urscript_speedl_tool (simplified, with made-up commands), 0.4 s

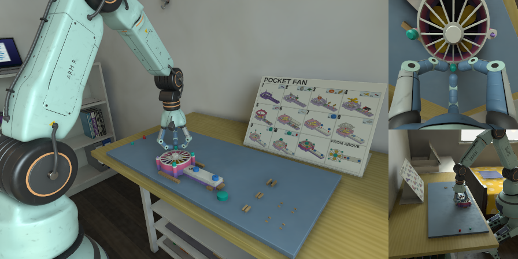R -93 377 786, -1 100 -1, -89 0 46, 21, tips 0 -19 132, 16 10 132, -16 10 132. Base. Camera 441, -2 37 93, 100 6 0

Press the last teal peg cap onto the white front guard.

speedl(in_tool([-0.006, 0.035, -0.038, 0.00, 0.00, 0.00]), a=5)
rq_move(212)
set_thumb([0.000, -0.003, 0.000])
set_index([0.004, 0.001, 0.000])
set_middle([-0.002, 0.003, 0.000])
set_base([0.000, 0.000, 0.000])
